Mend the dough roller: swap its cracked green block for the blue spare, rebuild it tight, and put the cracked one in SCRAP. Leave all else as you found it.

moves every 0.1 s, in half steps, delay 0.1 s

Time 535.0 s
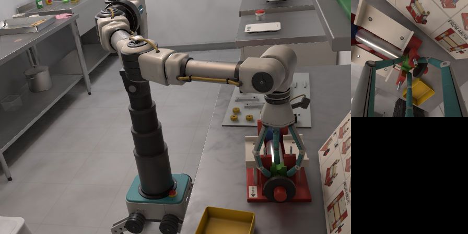C527 R545656457500600500485500401047t500470699i526515699m474515700e463582497

Rt500505500i496498500m505497500
Rt500505500i496498500m505497500
Rt500505500i496498500m505497500
Rt500501500i496497500m501499500
Ri496497500
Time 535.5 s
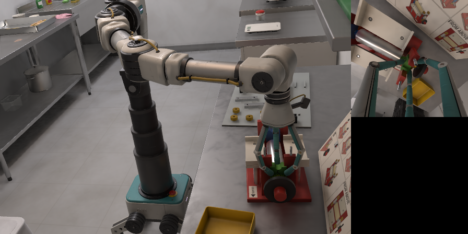C527 R545656457500600500485500401032t500478700i520512699m482511700e463582497

Ri496497500
Ri495497500
Ri495497500
Rt500504498i497497498m505497498
Rt500509497i493494496m510494496
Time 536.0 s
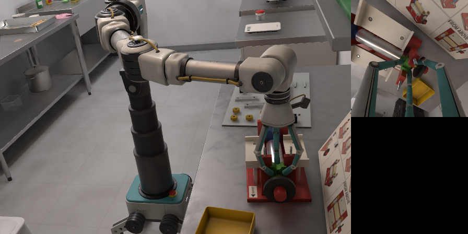C527 R545656457500600500485500401029t500477700i515510700m482511700e463582497

Ri492494496
Rm505495498
Ri495494498m502495499
Ri497494499
hold
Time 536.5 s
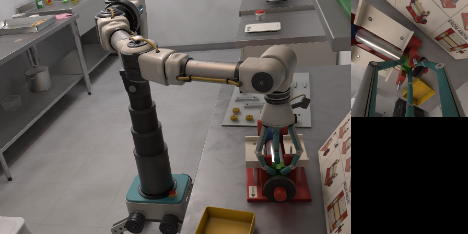C527 R545656457500600500485500401023t500478699i511509698m487509698e463582497

hold
R498478503i497493498m502494499
R498460503
R498438503
R497428505
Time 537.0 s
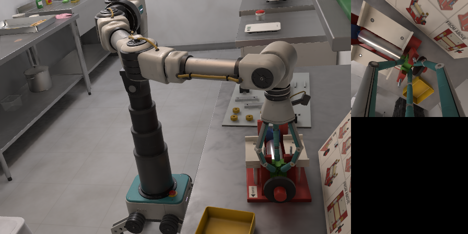C527 R545652457500600500485500401023t500477699i511509699m487509698e463581497

R497422505i498493498m501495499
R497420505
R496414502
R491412499
R476420489i499492499m500494499
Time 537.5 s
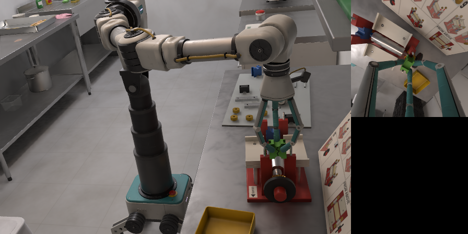C527 R544635457501600500485500401023t500477699i511509698m487509698e464574497

R459436475
R435468457
R418500443
R408534436
R406554435
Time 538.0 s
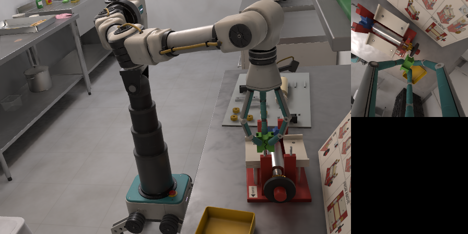C527 R534629449500600500485500401023t500477699i512508699m486508698e459571496

R408568439
R412576441
R417584445
R422588448
R430588453
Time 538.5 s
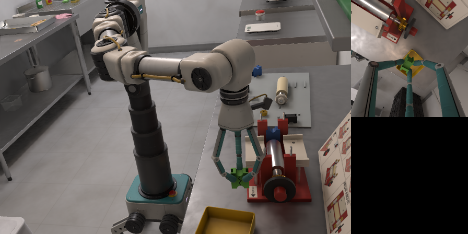C527 R515645435500600500485500401023t500477699i512508699m486508698e446577492

R440582460
R457568474
R472550484
R486528496
hold
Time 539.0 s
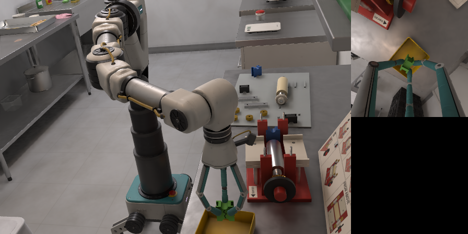C527 R506660428500600500485500401023t500477699i512508699m486508698e441582492

hold
hold
hold
R496516502
R496534499
R496546499
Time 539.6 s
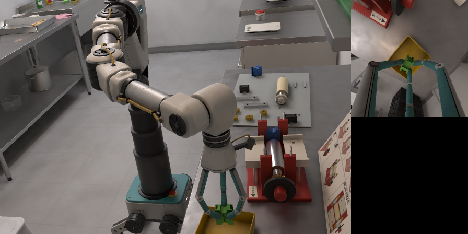C527 R505664427500600500485500401023t500477699i512508699m486508698e441584492

R498546503
R498538503
R497528505
R498514503
R498506506t500507499i499495499m500496500
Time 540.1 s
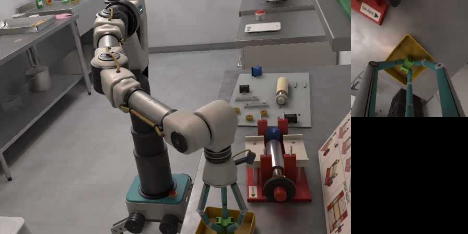C527 R505672427500600500485500401023t500477699i512508699m486508698e442587492

Rt500502500i500498500m500499500
Rt500499500i501500500m499500500
Ri501501500m499501500
Rt500498500i502501500m498501500
Rt500498500i503501500m497501500
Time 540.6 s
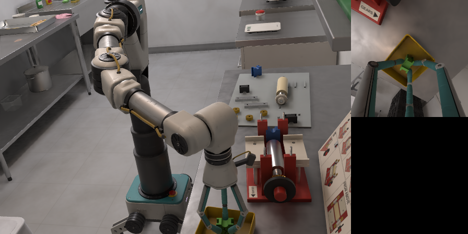C527 R505673427500600500485500401026t500475700i513509699m486509699e442587492

Rt500495500i507503500m493503500
Rt500494500i511505501m490505501
Rt500496500i510505501
Rt500500499
Rt500501500m498501500
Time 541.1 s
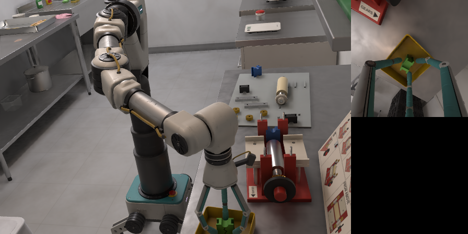C527 R505673427500600500485500401047t500469699i525515700m475515699e442587492

R498486503i501500500
R498466503
R499442509e503478499
R499420519500498500500
R507406540500494500500
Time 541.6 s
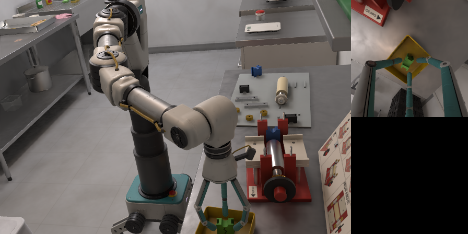C527 R505667427500600500485500401048t500469700i526515700m474515699e442585492

R514402569500492500500
R522410597500490500500
R527422614499490502500
R531436624501490503500
R533446630502492501500
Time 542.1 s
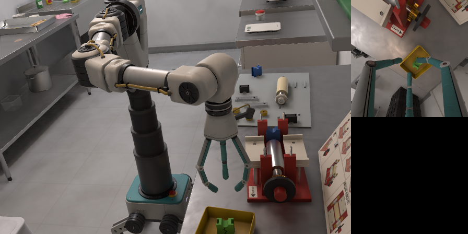C527 R509649444500600499491499400048t500469700i526515700m474515699e433579491

R536454634502492501500
R534462636503492499500
R533466638502492501500
R535472639502492501500
R535476639500492500500
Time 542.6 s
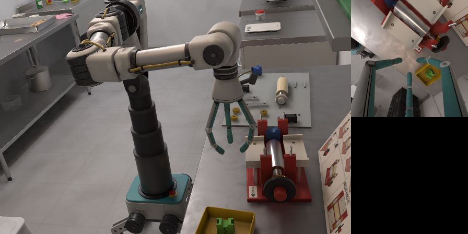C527 R517641471500600499497499400048t500469700i526515700m474515699e430578491

R535478639501492498500e527494499
R535480639503492499500e533494501
R535482639503492499500e542492502
R537486640502492501500e551494503
R537488640500492500500
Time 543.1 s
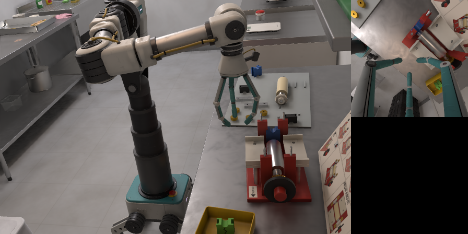C527 R526637503500600499503499400048t500469700i526515700m474515699e438577491

R536488641500492500500
R534490640500492500500
R535492639502492501500
R535494639503492499500
R537496640503492499500
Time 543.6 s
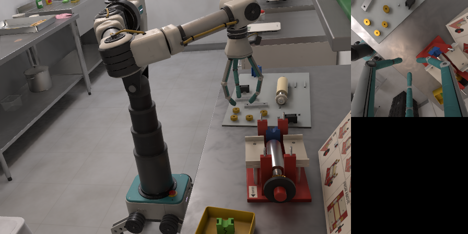C527 R534636532500600499509499400048t500469700i526515700m474515699e455576494

R537496640501492498500e587492529
R536498641500492500500
R537500640500492500500
R534502640
R535504639501494498500
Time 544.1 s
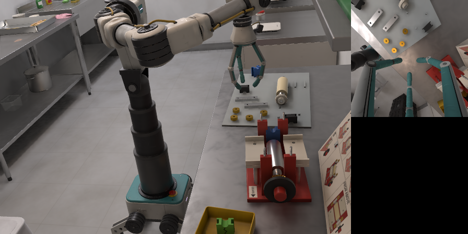C527 R541636558500600499514499401048t500469700i526515700m474515699e472575501

R535504639501492498500
R535506639501492498500e597498572
R537506640500492500500e593494577
R535508639500492500500
R534510640500492500500
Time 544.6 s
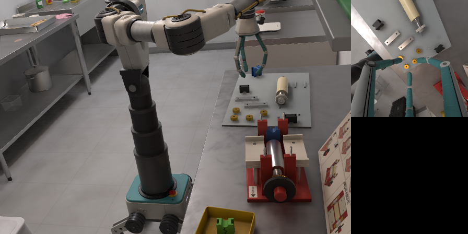C527 R550637589500600499520499402048t500469700i526515700m474515699e498574519

R534512640501492498500
R535514639501492498500
R535514639501492498500
R535516639501492498500
R533520638501492498500
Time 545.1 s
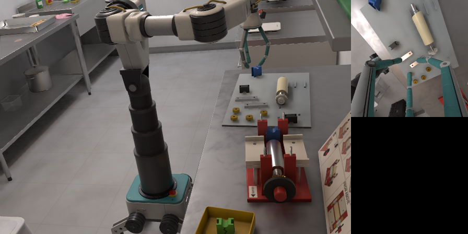C527 R557640615500600499525499403048t500469700i526515700m474515699e512575537

R533522638501492498500
R534524636501492498500
R534528636501492498500
R533532635501492498500
R531538634501490498500
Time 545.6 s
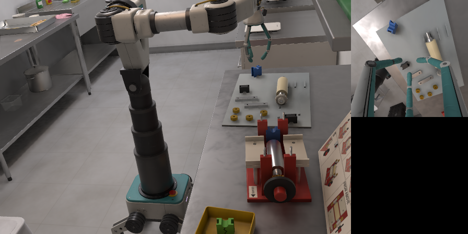C527 R565646647500600499531500405048t500469700i526515700m474515699e525577568

R532544632501490498500
R531552624501490498500
R528562610501490498500
R520564585501492498500
R513558557501492498500
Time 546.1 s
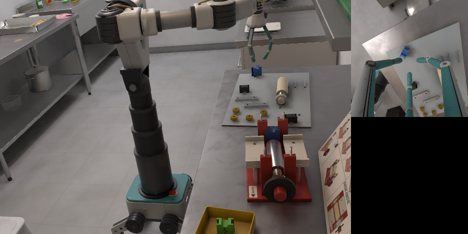C527 R572658671499600500538500408048t500469700i526515700m474515699e526583595

R506542528
hold
hold
R497500501
hold
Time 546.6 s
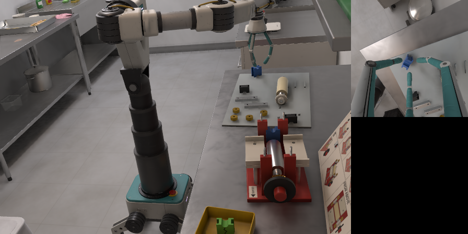C527 R573664675500600500540500408048t500469700i526515700m474515699e526586599

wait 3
R498500499
hold
hold
R495508497
R491518496
R489528495
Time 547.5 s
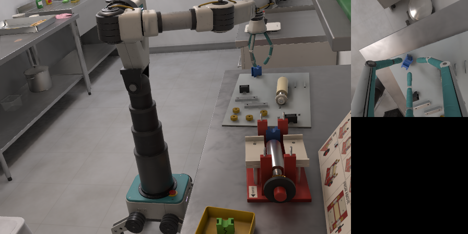C527 R573664674500600500540500408048t500469700i526515700m474515699e526586599

R489532495
R493530496
R497526498
R498516499
hold
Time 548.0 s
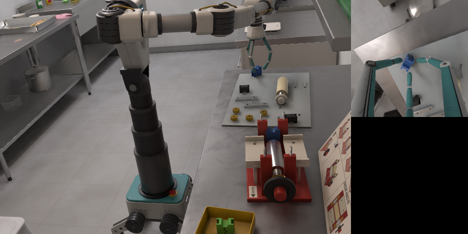C527 R571670673500600500540500408048t500469700i526515700m474515699e525590597

hold
Rt500503500i497498500m502499500
Rt500505500i495497500m504498500
Rt500505500
Rt500505500i495497500m504497500
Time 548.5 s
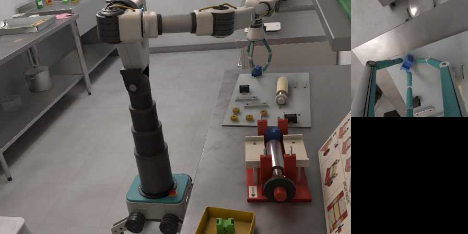C527 R571672673500600500540500408042t500472700i523514700m476514699e525590597

Rt500505500i495497500m504497500
Rt500505500i495497500m504498500
Rt500501500i495497500m504498500
Ri500499500m504497500
Rm504497500
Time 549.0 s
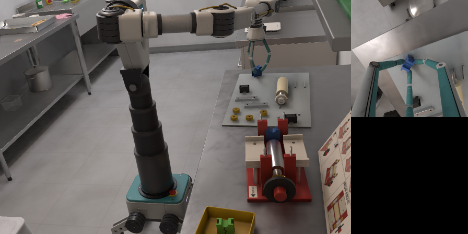C527 R571672673500600500540500408030t500477700i517511700m481511700e525590597

Rm504497500
Rm505497500
Rm505496499
Rm505496499
Rm505496499
Rt500503499i497498499m503497499
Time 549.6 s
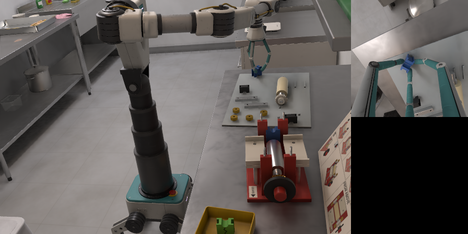C527 R571672673500600500540500408028t500476700i518510700m487509700e525590597

Rt500508498i491495497m507494497
Rt500509497i490494496m509493496
Ri493495497
Ri498496499m506493497
Rm504492498
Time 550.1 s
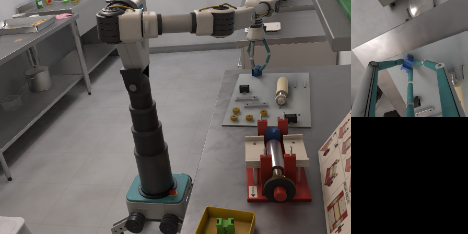C527 R571672673500600500540500408020t500477699i511508698m491509699e525590597

hold
hold
R498480499
R497458491500502500500i499495499m503491498
R494436465500506500500
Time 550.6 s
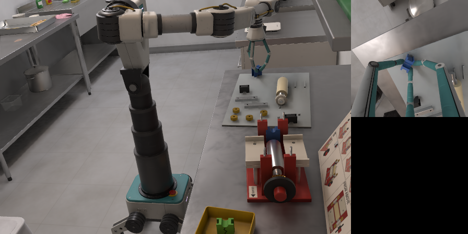C527 R571671673500600500540500408021t500477699i512508698m491509699e525590597

R488426435500510500500
R485426403500512500500
R483430385500512500500
R483438374500512500500t500509498i500496500m502491498
R481446370499510502500
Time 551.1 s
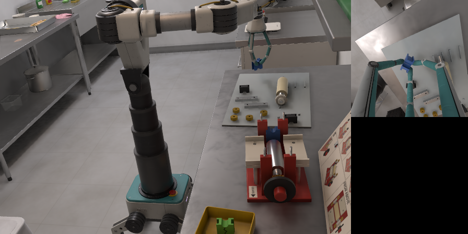C527 R570657659500600500534500406021t500476699i512508698m491508699e526583581

R481450370499510502500
R479454369499510502500
R482456368499510502500
R481458367499510502500t500510498i500495499m502492498
R481460367499510502500
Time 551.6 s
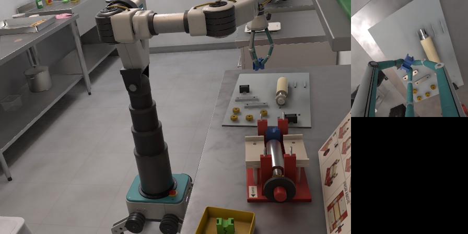C527 R566647631501600500527500404021t500476699i512508699m491508699e521578554

R481462367499510502500
R481464367497510501500
R481466367497510501500
R481466367499510502500
R481468367499508502500
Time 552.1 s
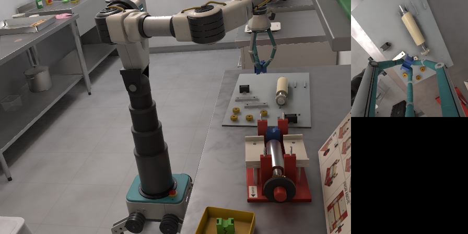C527 R562640602500600500520500402021t500476700i512507698m491508699e509574532

R482468365500508500500
R482470365500508500500
R482470365500510500500
R480472364497510501500e422488436
R482472365497510501500
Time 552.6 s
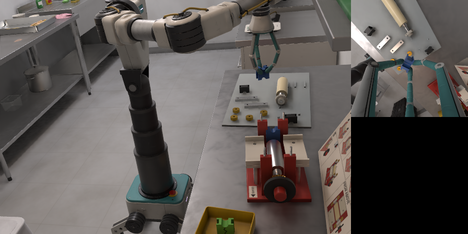C527 R559634573500600501514501401021t500476700i512507698m491508699e493573515

R482472365497510501500
R481474367500510500500
R480476364500510500500
R480478364500508500500
R480478364499508502500
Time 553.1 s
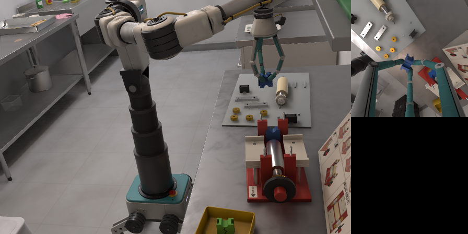C527 R555628541500600501506501400021t500476700i512507698m491508699e474572502

R480478364497510501500
R480480364497510501500
R480482364498510499500e455494482
R480482364498510499500e460490485
R481484362498510499500
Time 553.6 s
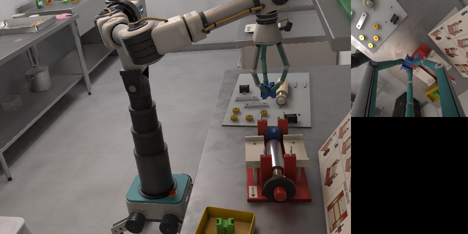C527 R551625515500600500500500400021t500476700i512507698m491508699e466571498

R479488361497510501500
R480490364500510500500
R480494364500512500500
R480498364498512499500
R480504364497512501500
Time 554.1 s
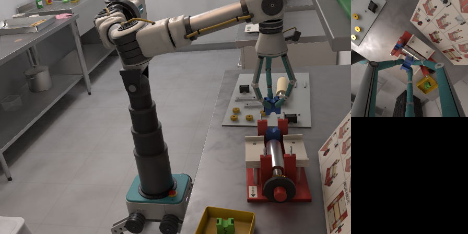C527 R547623482500600501491501400021t500476700i512507698m491508699e461570497

R482514372497512501500
R483526388497512501500
R486540421498510499500
R489550455498508499500
R493550481
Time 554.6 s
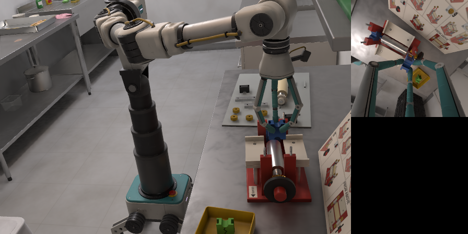C527 R544627459500600501483501401021t500476700i512507698m491508699e465570498

R498544496
R499528502
hold
R497502505498500499500
hold
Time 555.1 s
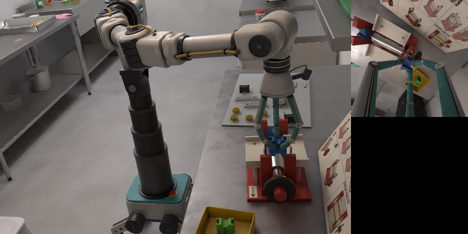C527 R544636456500600500481500402021t500476700i512507698m491508699e464574498

hold
hold
R499502504501500498500
R499506504504500498500
R497512505
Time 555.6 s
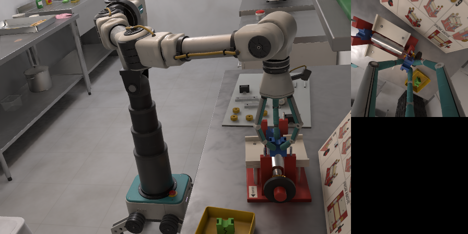C527 R544637456501600501481501402021t500476700i512507698m491508699e464574497

R497512505
R497508505
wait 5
R497496505
hold
R497494505
hold
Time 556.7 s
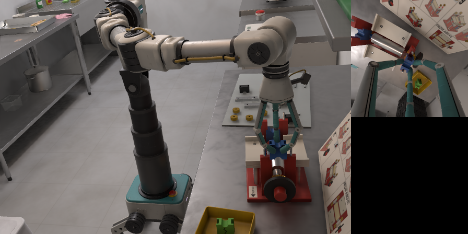C527 R544639457501600502481502402021t500476700i512507698m491508699e463575497

hold
R498510506
R497526505
R497540505
R498544503
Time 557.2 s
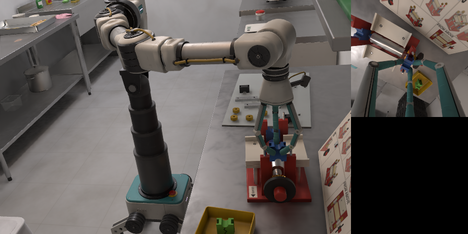C527 R544642457501600502481502402021t500476700i512507698m491508699e463576497

R498546503
R498546503
R497544505
R497538505
R498532503
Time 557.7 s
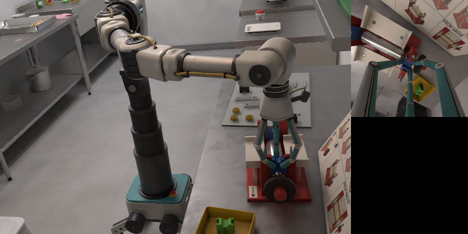C527 R544653457501600502481502402021t500476700i512507698m491508699e463580497

R498524503
hold
hold
hold
hold
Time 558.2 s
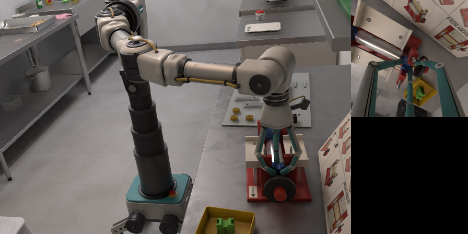C527 R544656457501600502481502402021t500476700i512507698m491508699e463582497

Rt500505499i500498500m501496499
Rt500499500i500499500m500499500
Ri501500500m499500500
Rt500499500i502501500m498501500
R498498506t500498500i503501500m497501500
R498494506t500497500i503501500m497501500
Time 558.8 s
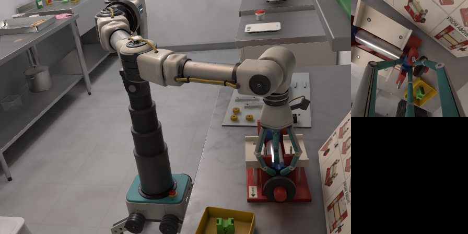C527 R544656457501600502481502402025t500474700i514508699m489509699e463582497

R498478503t500492500i510505500m487506500
R498456503t500494500i511506501m482507500
R498434503t500498500m487505500
R498422503t500503499m496501500
R498416503
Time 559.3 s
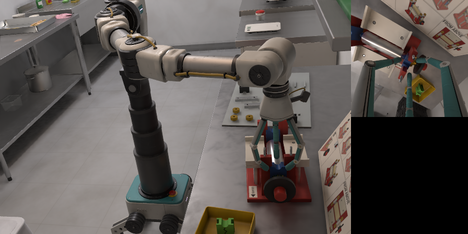C527 R544649457501600502481502402050t500467700i525515699m472516699e462580497

R498416506500502500500t500498500i504502500m498501500
R501422517500510500500t500491500i509505500m493504500
R506432535500520500500t500488500i511506500m490506500
R514448569500532500500
R523462599499540502500
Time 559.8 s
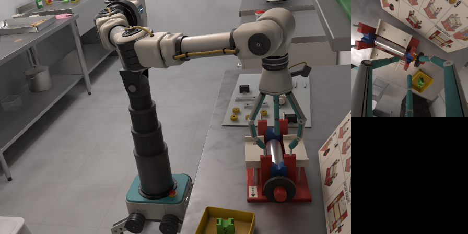C527 R545633462502600502472502404071t500458699i536521700m464521699e463573497

R529476625499542502500i501501500
R532486636499542502500
R532496644502540501500
R532500644502538501500e518498505
R533504645502538501500e527496511
